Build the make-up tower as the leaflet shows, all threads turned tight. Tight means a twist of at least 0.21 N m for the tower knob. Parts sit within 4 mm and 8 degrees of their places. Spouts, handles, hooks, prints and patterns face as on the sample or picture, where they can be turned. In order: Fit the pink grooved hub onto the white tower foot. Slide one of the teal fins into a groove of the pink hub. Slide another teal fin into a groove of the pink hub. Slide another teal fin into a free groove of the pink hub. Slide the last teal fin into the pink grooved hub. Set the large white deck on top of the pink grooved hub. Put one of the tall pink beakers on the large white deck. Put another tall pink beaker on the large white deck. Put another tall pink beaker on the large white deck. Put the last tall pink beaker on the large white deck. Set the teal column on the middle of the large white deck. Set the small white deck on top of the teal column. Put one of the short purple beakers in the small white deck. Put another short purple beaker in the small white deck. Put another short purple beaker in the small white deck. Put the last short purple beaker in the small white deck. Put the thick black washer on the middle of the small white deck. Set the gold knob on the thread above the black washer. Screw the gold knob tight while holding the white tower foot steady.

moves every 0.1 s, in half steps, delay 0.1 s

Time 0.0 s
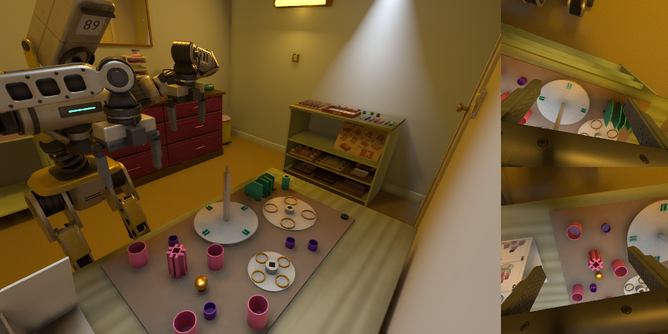C527 R438572373500600500558500582110e373528343 L452564445500600500557500582110e457522516

hold
R500494500 L500494500
R500482500e500482500 L500482500e500482500
R500468500e500466500 L500468500e500466500
R500466500e500462500 L500466500e500462500
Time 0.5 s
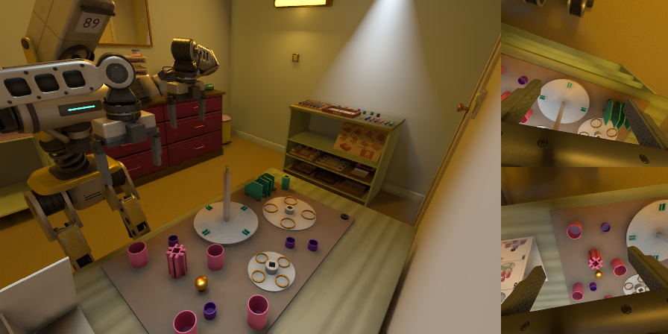C527 R438569373500600500558500582110e373527343 L453561445500600500557500582110e457520516

R500476500e500474500 L500476500e500474500
hold
hold
hold
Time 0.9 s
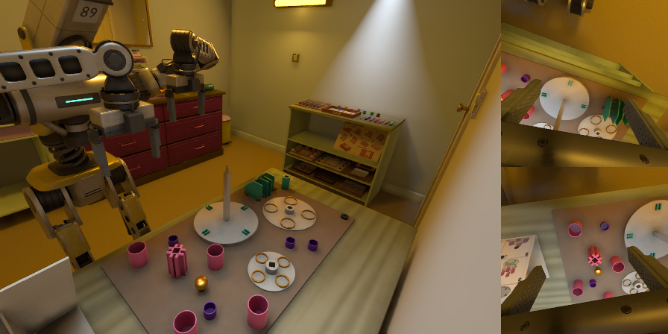C527 R438565373500600500558500582110e373521343 L453557445500600500557500582110e457514516

hold
hold
B500500503
B500500510
B500500519
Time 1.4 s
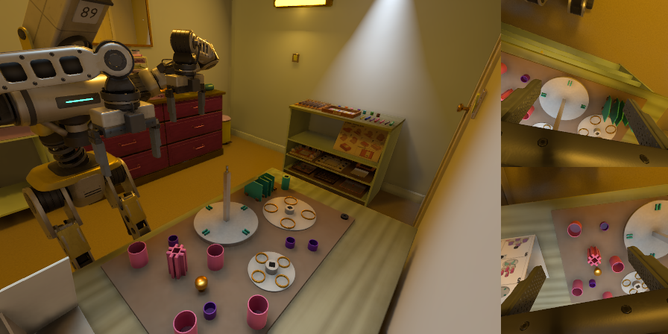C527 R438565374500600500557500582110e373521343 L453557446500600500557500582110e457515517

B500500527
R501500502 L501500502 B500500536
B500500544
B500500552
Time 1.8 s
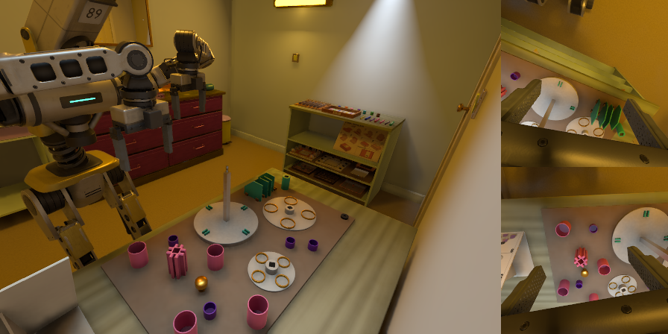C527 R445565382500600500549500587110e382521345 L453557455500600500549500587110e451515525

B500500558
L498500502 B500500564
R500500502 B500500569
B500500574
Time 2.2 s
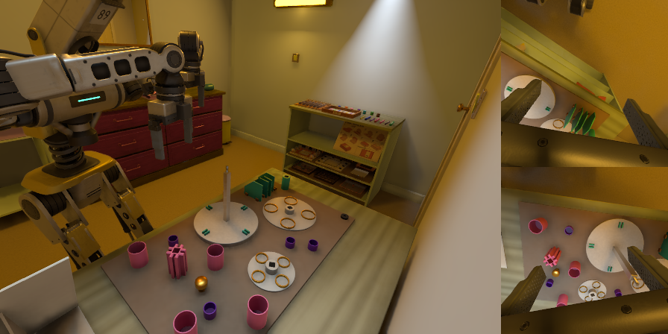C527 R456565400500600500533500595110e400521352 L450557474500600500532500595110e437515541

B500500578
B500500580
B500500581
B500500581
